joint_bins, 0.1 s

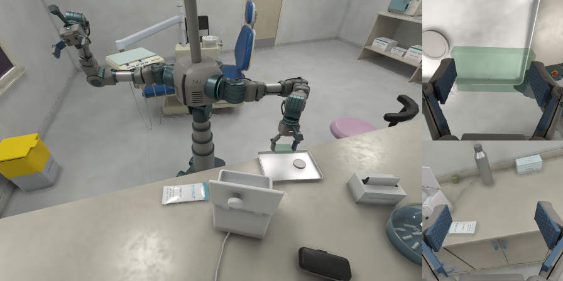R joints 89 55 -18 110 -85 82 24, 450 -242 539, 69 67 -27, 65 -74 -17, 96. L joints 103 139 -82 137 -86 96 -149, 135 526 130, 14 3 -99, 53 -85 5, 84. Torso joints 321. Base. Camera 851 576 773, -64 -38 -67, -49 87 -3

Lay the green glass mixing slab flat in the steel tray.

129 128 128 127 128 128 128 255 125 125 113 125 120 122 128 198 127 128 128 128
